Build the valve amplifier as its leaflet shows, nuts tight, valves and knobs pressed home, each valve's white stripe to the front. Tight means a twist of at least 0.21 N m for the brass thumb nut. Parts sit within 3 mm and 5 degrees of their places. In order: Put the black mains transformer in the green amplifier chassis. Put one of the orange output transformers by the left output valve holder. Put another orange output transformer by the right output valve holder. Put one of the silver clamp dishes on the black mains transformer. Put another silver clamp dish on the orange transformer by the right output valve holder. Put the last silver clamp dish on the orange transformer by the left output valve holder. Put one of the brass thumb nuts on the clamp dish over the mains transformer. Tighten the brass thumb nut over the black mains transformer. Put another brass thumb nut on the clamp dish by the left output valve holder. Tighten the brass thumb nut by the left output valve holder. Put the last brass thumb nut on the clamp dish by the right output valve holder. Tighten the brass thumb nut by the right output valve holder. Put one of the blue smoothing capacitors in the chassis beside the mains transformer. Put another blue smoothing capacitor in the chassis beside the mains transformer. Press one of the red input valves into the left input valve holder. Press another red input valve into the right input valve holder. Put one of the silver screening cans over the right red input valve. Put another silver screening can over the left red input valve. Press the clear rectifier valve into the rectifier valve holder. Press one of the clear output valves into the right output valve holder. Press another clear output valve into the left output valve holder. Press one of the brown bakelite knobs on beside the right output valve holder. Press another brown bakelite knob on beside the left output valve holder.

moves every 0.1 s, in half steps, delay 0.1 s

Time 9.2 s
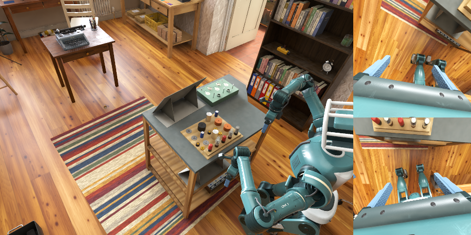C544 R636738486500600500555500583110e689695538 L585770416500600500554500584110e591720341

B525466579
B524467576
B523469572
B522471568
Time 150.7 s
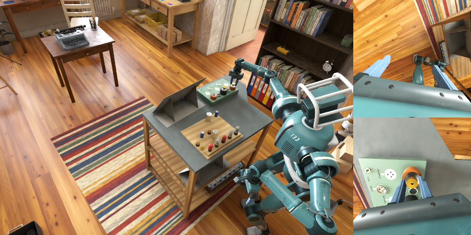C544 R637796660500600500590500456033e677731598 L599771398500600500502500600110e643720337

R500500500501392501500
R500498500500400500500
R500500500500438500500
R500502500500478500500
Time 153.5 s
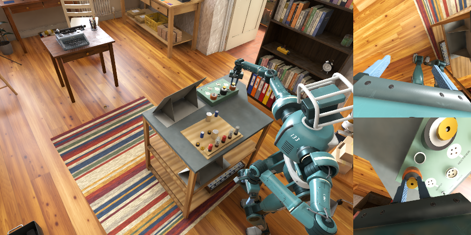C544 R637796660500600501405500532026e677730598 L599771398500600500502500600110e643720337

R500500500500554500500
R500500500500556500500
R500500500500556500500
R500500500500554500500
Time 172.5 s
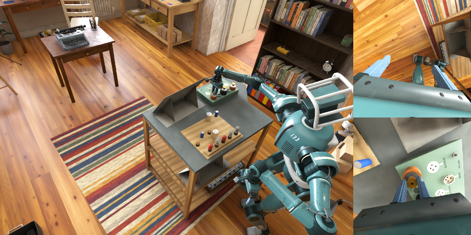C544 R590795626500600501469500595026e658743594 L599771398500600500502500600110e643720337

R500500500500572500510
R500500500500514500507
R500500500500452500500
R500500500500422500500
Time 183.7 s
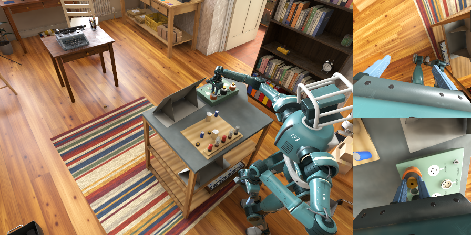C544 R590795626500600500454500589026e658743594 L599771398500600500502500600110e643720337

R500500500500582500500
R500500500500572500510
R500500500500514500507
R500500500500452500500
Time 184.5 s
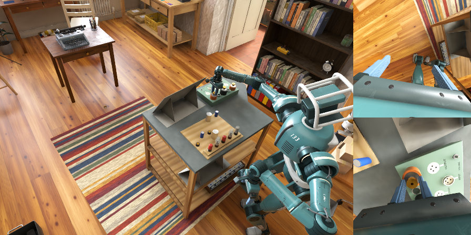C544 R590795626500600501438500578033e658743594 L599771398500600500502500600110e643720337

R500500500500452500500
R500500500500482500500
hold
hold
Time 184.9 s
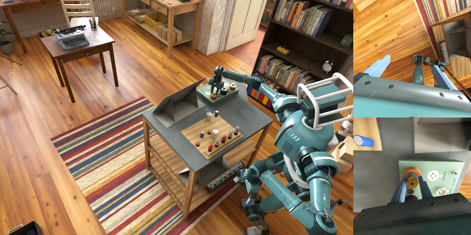C544 R590795626500600500422500563033e658743594 L599771398500600500502500600110e643720337

R500500500500536500485
R500500500500572500500
R500502500500584500500
R500502500500584500500
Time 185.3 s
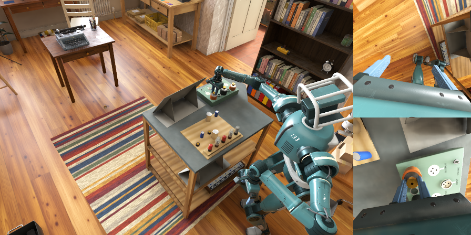C544 R590795626500600501455499589027e658743594 L599771398500600500502500600110e643720337

R500502500500584500500
R500502500500572500507
R500502500500514500500
R500500500500452500500
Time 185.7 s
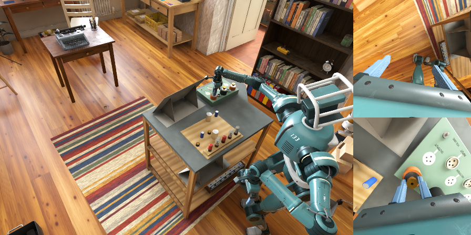C544 R590796626500600501494499600034e658743594 L599771398500600500502500600110e643720337

R500498500500422500500
R500500500500416500500
R500500500500416500500
R500500500500428500484
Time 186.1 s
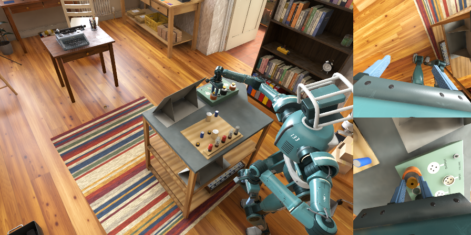C544 R590796626500600501445500583034e658743594 L599771398500600500502500600110e643720337

R500500500500486500500
R500500500500550500500
R500500500500578500500
R500500500500584500500
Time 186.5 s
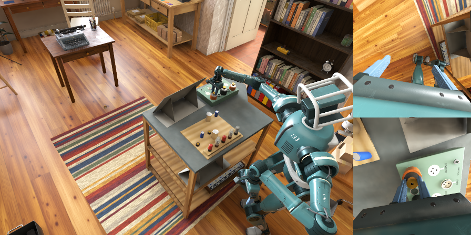C544 R590796626500600501448500585027e658743594 L599771398500600500502500600110e643720337

R500500500500584500500
R500500500500572500510
R500500500500514500507
R500500500500452500500
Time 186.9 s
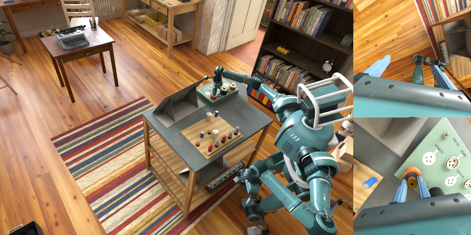C544 R590796626500600501494499600034e658744594 L599771398500600500502500600110e643720337

R500500500500422500500
R500500500500416500500
R500500500500416500500
R500500500500428500484
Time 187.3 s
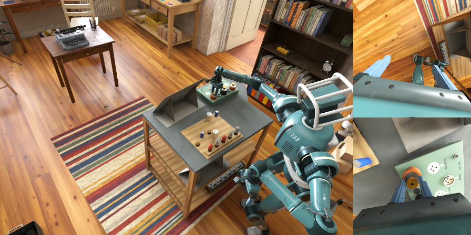C544 R590796626500600500439500579034e658743594 L599771398500600500502500600110e643720337

R500500500500486500500
R500500500500548500500
R500500500500578500500
R500500500500584500500e501496501
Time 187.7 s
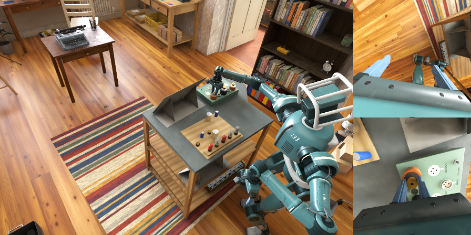C544 R590796626500600500454500589027e658744594 L599771398500600500502500600110e643720337

R500500500500584500500
R500500500500572500510
R500500500500514500507
R500500500500452500500
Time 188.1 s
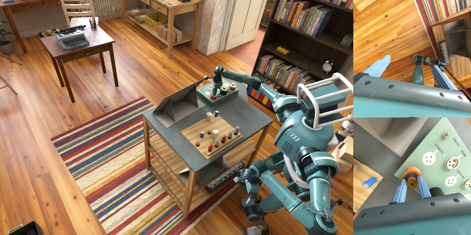C544 R590796626500600501494499600034e658743594 L599771398500600500502500600110e643720337

R500500500500422500500
R500500500500416500500
R500500500500416500500
R500500500500428500484
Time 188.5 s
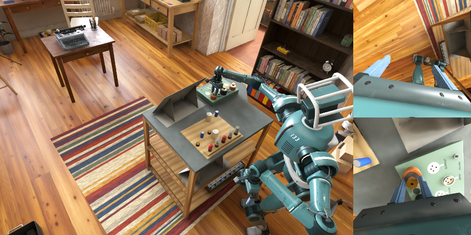C544 R590796626500600500445500583034e658743594 L599771398500600500502500600110e643720337

R500500500500486500500
R500500500500550500500
R500500500500578500500
R500500500500584500500
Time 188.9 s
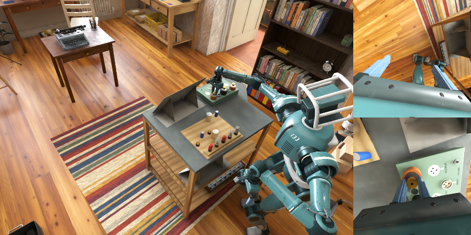C544 R590796626500600500455500589027e658743594 L599771398500600500502500600110e643720337

R500500500500584500500
R500500500500572500510
R500500500500514500507
R500500500500452500500
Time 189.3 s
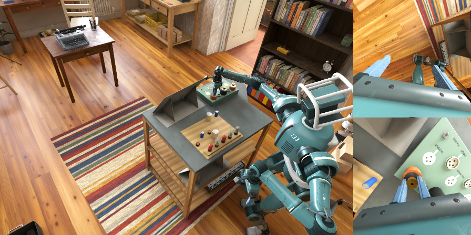C544 R590796626500600501495499600034e658743594 L599771398500600500502500600110e643720337

R500500500500422500500
R500500500500416500500
R500500500500416500500
R500500500500428500484
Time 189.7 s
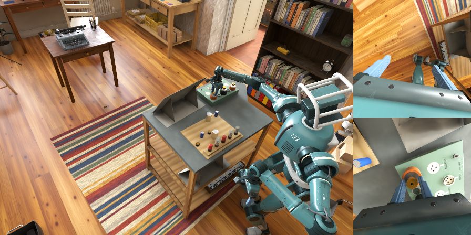C544 R590796626500600500445500584034e658743594 L599771398500600500502500600110e643720337

R500502500500486500500
R500502500500548500500
R500502500501578499500
R500502500501584499500
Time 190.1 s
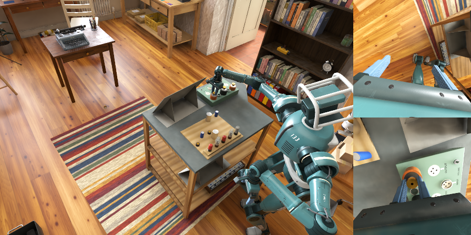C544 R590796626500600500448500585027e658743594 L599771398500600500502500600110e643720337

R500502500500584500500
R500502500500572500510
R500502500500514500507
R500500500500452500500
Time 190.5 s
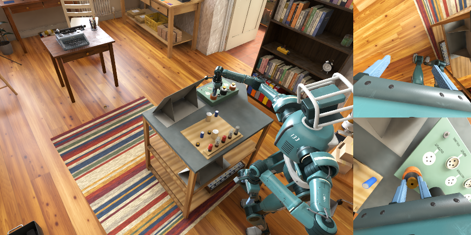C544 R590796626501600501494499600034e658744594 L599771398500600500502500600110e643720337

R500498500500422500500
R500498500500416500500
R500500500500416500500
R500500500499428501484
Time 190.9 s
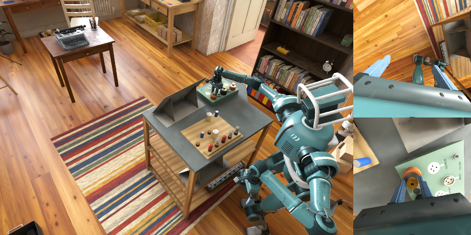C544 R590796626501600501438500579034e658743594 L599771398500600500502500600110e643720337

R500500500499486501500
R500500500500550500500
R500500500501578499500
R500500500500584500500
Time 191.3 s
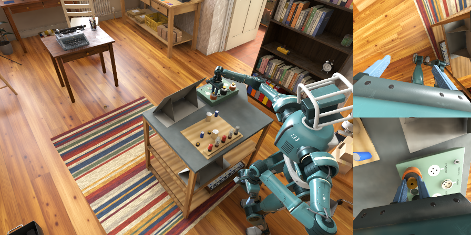C544 R590796626501600501455500589025e658744594 L599771398500600500502500600110e643720337

R500500500500584500504
R500500500500572500510
R500500500500514500508
R500502500500450500500
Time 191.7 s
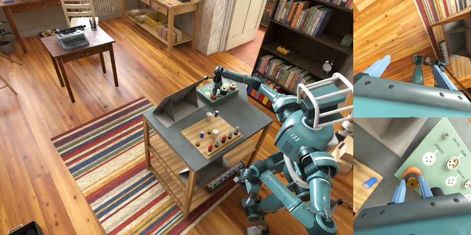C544 R590796626500600501499499600034e658744594 L599771398500600500502500600110e643720337

R500502500500422500500
R500500500500416500500
R500498500500416500500
R500500500500422500500
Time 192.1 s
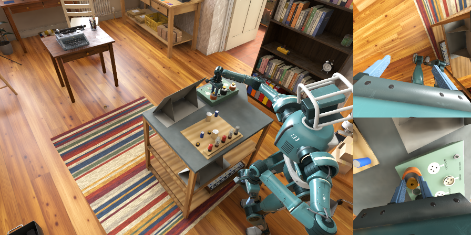C544 R590796626501600501445500583033e658744594 L599771398500600500502500600110e643720337

R500500500500452500500
hold
R500500500500498500500
hold
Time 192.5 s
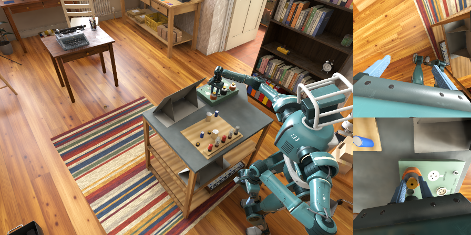C544 R590796626501600500423500564033e658744594 L599771398500600500502500600110e643720337

hold
R500500500500536500485e501492501
R500500500500570500500
R500498500501582501500
R500500500500582500500
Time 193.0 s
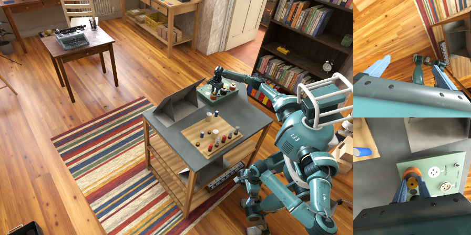C544 R590796626501600500442500581027e658743594 L599770398500600500502500600110e643720337

R500500500500584500500
R500500500500572500507
R500500500500514500500
R500500500500452500500
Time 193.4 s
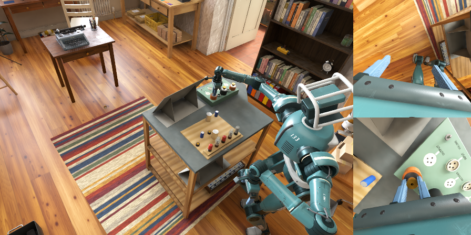C544 R590796626500600501497499600026e658743594 L599771398500600500502500600110e643720337

R500500500500422500500
R500500500500416500500
R500500500500416500500
R500500500500428500485
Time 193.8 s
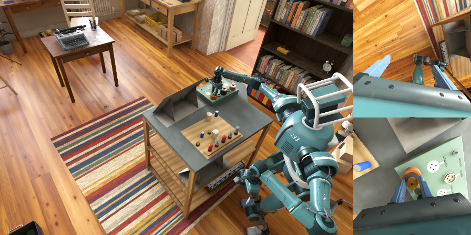C544 R590796626500600501452500588033e658743594 L599771398500600500502500600110e643720337

R500500500500486500500
R500500500500548500500
R500500500500578500500
R500500500500584500500
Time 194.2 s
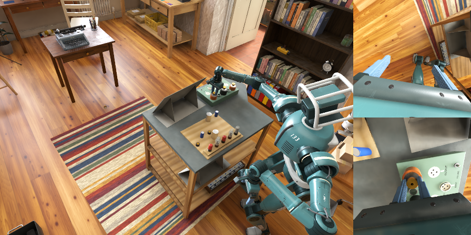C544 R590796626500600500441500581027e658743594 L599771398500600500502500600110e643720337

R500500500500584500500
R500500500500572500510
R500500500500514500507
R500500500500452500500
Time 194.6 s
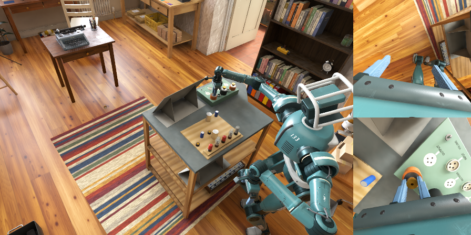C544 R590796626500600501498499600033e658743594 L599771398500600500502500600110e643720337

R500500500500422500500
R500500500500416500500
R500500500500416500500
R500500500500428500484
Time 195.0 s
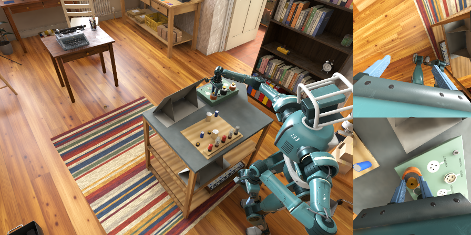C544 R590796626500600500445500583034e658743594 L599771398500600500502500600110e643720337

R500500500500486500500
R500500500500548500500
R500500500500578500500
R500500500500584500500
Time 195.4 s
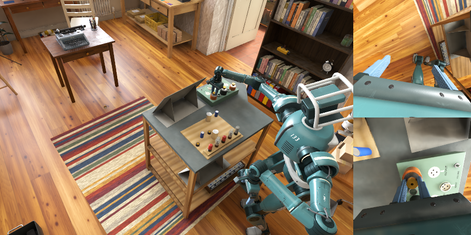C544 R590796626500600500447500585027e658743594 L599771398500600500502500600110e643720337

R500500500500584500500
R500500500500572500510
R500500500500514500507
R500500500500452500500
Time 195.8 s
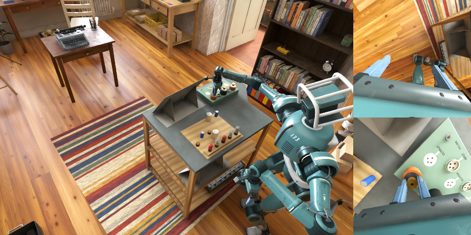C544 R590796626500600500498500600035e658743594 L599771398500600500502500600110e643720337

R500500500500422500500
R500500500500416500500
R500500500500416500500
R500500500500428500484
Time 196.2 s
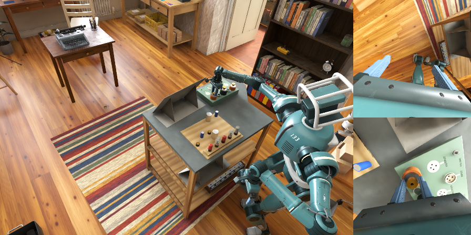C544 R590796626500600500451500587034e658743594 L599771398500600500502500600110e643720337

R500500500501486501500
R500500500501550501500
R500500500500578500500
R500500500500584500500
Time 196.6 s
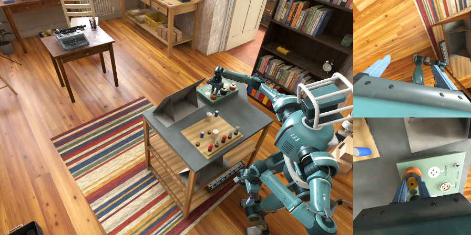C544 R590796626500600501448500585027e658743594 L599771398500600500502500600110e643720337

R500500500500584500500
R500500500500572500510
R500500500500514500507
R500500500500452500500
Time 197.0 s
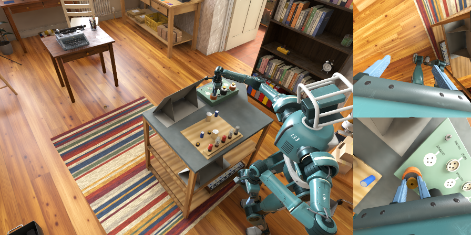C544 R590796626500600501498499600033e658744594 L599771398500600500502500600110e643720337

R500500500500422500500
R500500500500416500500
R500500500500416500500
R500500500500428500484
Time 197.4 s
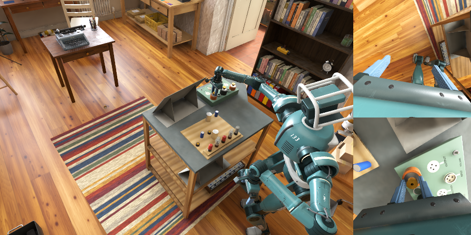C544 R590796626500600501445500583034e658743594 L599771398500600500502500600110e643720337

R500500500500486500500
R500500500500548500500
R500500500500578500500
R500500500500584500500
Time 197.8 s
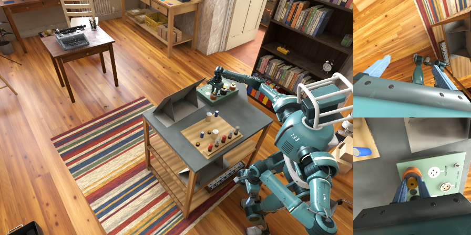C544 R590796626500600501441500581027e658743594 L599771398500600500502500600110e643720337

R500500500500584500500
R500500500500572500510
R500500500500514500507
R500500500500452500500
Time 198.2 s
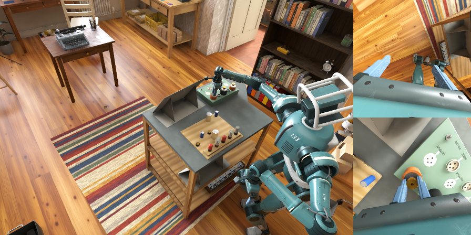C544 R590796626500600501497499600029e658744594 L599771398500600500502500600110e643720337

R500500500500422500500
R500500500500416500500
R500500500500416500500
R500500500500428500484
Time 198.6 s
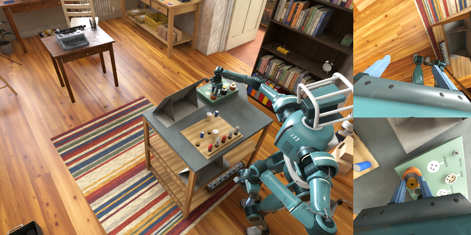C544 R590796626500600501451500587034e658744594 L599771398500600500502500600110e643720337

R500500500500486500500
R500500500500550500500
R500500500500578500500e501494501
R500500500500584500500
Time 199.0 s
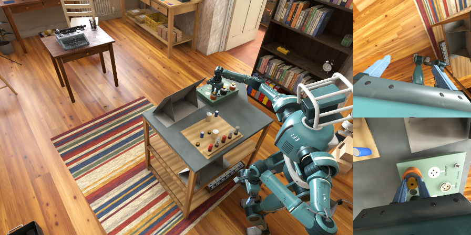C544 R590796626500600501448500585026e658743594 L599771398500600500502500600110e643720337

R500500500500584500500
R500500500500572500510
R500500500500514500507
R500500500500452500500
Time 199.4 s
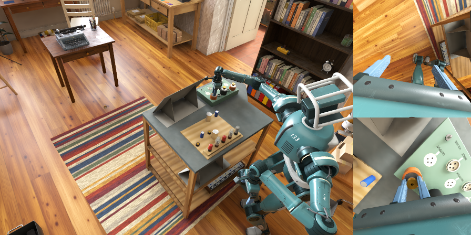C544 R590796626500600501498499600034e658743594 L599771398500600500502500600110e643720337

R500500500500422500500
R500500500500416500500
R500500500500416500500
R500500500500422500500
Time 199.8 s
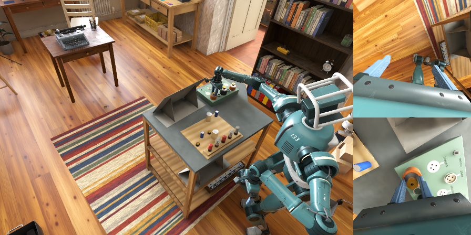C544 R590796626500600500445500583033e658743594 L599771398500600500502500600110e643720337

R500500500500452500500
R500500500500482500500
hold
hold
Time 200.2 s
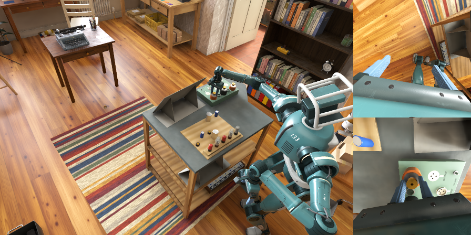C544 R590796626501600500422500563033e658743594 L599771398500600500502500600110e643720337

R500500500500536500485
R500500500500570500500
R500500500500584500500
R500500500500584500500
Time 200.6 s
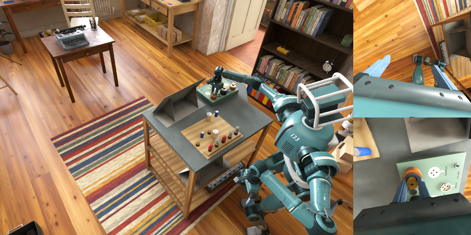C544 R590796626500600500448500585025e658743594 L599771398500600500502500600110e643720337

R500500500500584500500
R500502500500572500508
R500500500500514500500
R500500500500452500500
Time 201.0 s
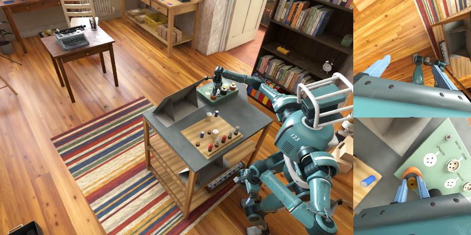C544 R590796626500600501497499600027e658743594 L599771398500600500502500600110e643720337

R500500500500422500500
R500500500500416500500
R500500500500416500500
R500500500500428500485
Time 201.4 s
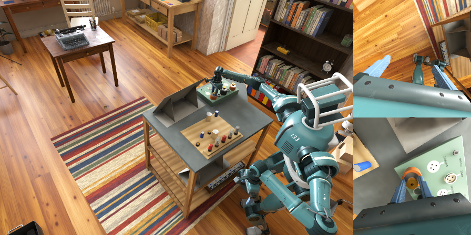C544 R590796626500600500445500583033e658743594 L599771398500600500502500600110e643720337

R500500500500486500500
R500500500500548500500
R500500500501578501500
R500500500500584500500
